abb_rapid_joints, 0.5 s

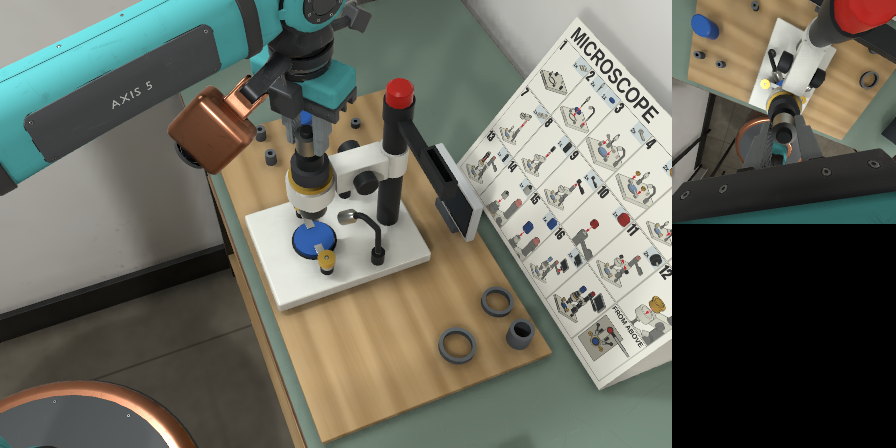R joints -30 -5 93 0 92 160, 528 268 260, 1 0 -100, 77 -64 1, 29. Camera 488 -284 864, 8 57 -82, 99 -14 -1
MoveAbsJ [-30.0,-5.4,92.8,-0.3,92.2,160.0], vmax, fine, tool0;
g_MoveTo 29.0;

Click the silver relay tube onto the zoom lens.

MoveAbsJ [-30.0,-5.4,93.7,-0.3,91.4,160.0], vmax, fine, tool0;
g_MoveTo 0.0;
